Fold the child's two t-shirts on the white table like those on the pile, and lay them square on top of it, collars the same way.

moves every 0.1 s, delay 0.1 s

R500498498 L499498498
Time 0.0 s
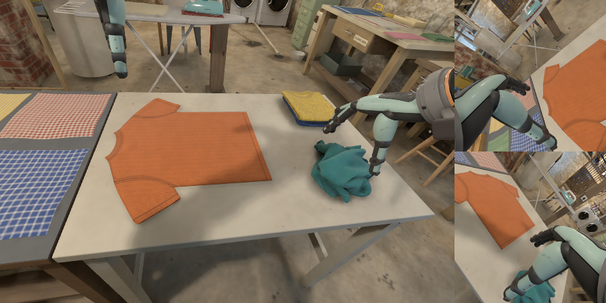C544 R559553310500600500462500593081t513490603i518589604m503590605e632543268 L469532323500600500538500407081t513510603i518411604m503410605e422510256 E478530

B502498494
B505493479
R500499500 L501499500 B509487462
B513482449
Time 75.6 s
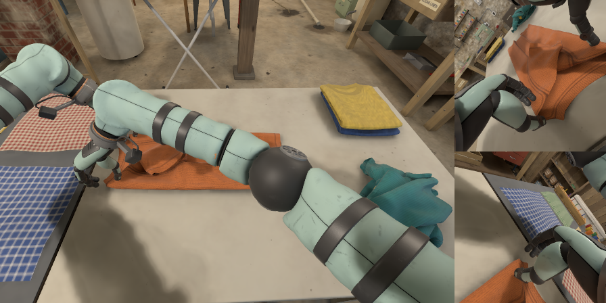C551 R438602308500600500405500469032t513517604i518561605m503561605e524564286 L438602344501600500400501494030t513482605i518439605m503439605e399558274 E497535

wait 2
R502502499 L500502499
R502505499e499499499 L500505499
R502507499e499498500 L500507499
R502507499e499500499 L501507498
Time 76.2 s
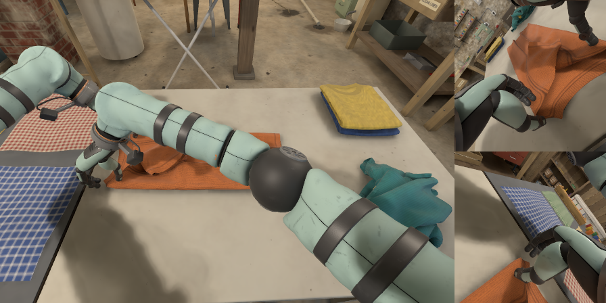C551 R438604308500600500405500469032t513517604i518561605m503561605e525564286 L438605344500600500400500494030t513482605i518439605m503439605e400559274 E497535

R502507499e498501499 L501507498
R502506499e498500499 L501506499
R502503499
L500503498
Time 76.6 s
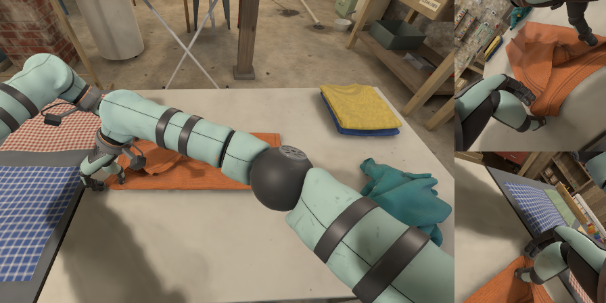C551 R438607309500600500405500469031t512518604i518561605m503561605e525564286 L438607344501600500400501494029t513482605i518440605m503440605e400561275 E497535

hold
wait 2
R502501500t501502500i500499500m500497500 L501502499t500496500i500501501m500501501
R503501500t501505500i500496500m500495500 L502502499t500494500i500503501m500504501
R504501501m500495500e503498503 L503502499t500494500i500504501
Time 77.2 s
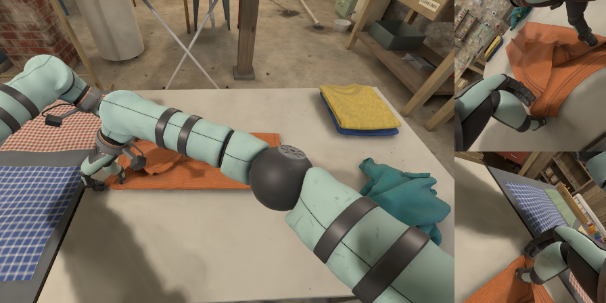C551 R438607309500600500405500469029t512519604i518561605m503560605e525564287 L438607345501600500400501494026t513480605i517441605m503441605e400561275 E497535

R504501501i500497500m500495500e503496503 L503502499t500495500i500505500m500504501
R503501500t500503500i500496500m500495500e503498502 L503502499t500495500i500506500m500504500
R503501500m500495500e502499502 L502502499t500495500i500506500m500505500
R504501500t500502501i500496501m500495500e503499502 L502502499t500494500i500506500
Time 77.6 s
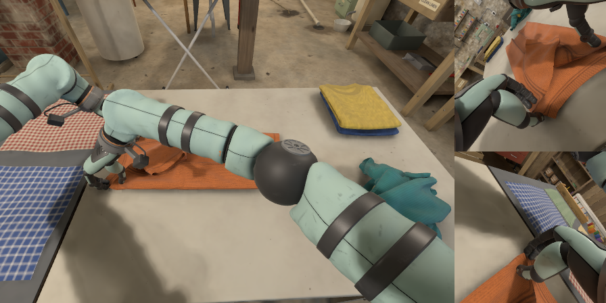C551 R439607309500600500405500469019t513523604i518556605m503554605e526562288 L439607344501600500400501494015t513475605i517447606m503447605e400561275 E497535

R504501500t500502501i500496501m500495500e502499501 L503502499t500493499i500506499m500504500
R504501500t500502501i500495500m500494500e502500501 L503502499t500493499i500507499m500504500
Rt500503500i500493499m500494499 L502502499t500494500i500506500m500504501
Rt500504500i500493499m500493499 Lt500495500i500505500m500504501
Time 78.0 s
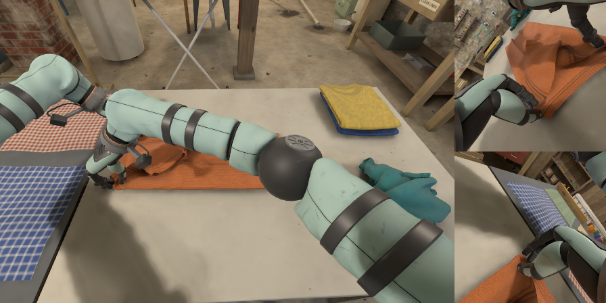C551 R440607310500600500405500469010t513527604i518551606m503549606e528561289 L440607345501600500400501494004t512470605i517453606m503452605e400561276 E497535

R502501499t500504500m500494499 Lt500493499i500500499m500505500
Rt500504500i500495500m500494500 L500503499t500495499m500506500
Rt500505500i500495500m500494500 Lt500497499m500506500
Rt500501500i500494500 Lt501491497i500506499m501502499
